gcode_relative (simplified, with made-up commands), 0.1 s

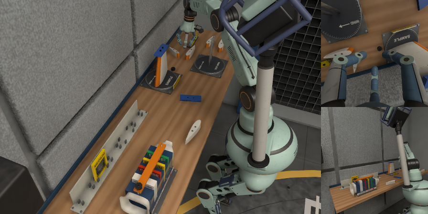R 440 -408 180, 4 12 -99, 70 71 11, 42, tips 0 -29 146, 25 15 146, -25 15 147. Base. Camera -34 1083 1148, 28 -67 -69, -92 -39 0

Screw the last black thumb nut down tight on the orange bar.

G91 G1 X11.7 Y2.5 Z-15.6 A0.3 B-0.6 C2.8 S42.0
